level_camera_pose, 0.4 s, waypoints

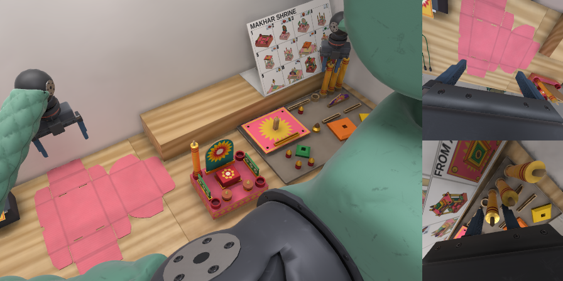R 468 886 1197, 0 100 0, 98 0 -18, 41. L -453 725 662, 0 100 0, 83 0 56, 110. Base. Camera 1043, -3 74 67, 100 4 0
R617722549500600500598500482041 L387681415500600500583500556110 B500500500

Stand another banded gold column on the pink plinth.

R617721549500600500598500482001
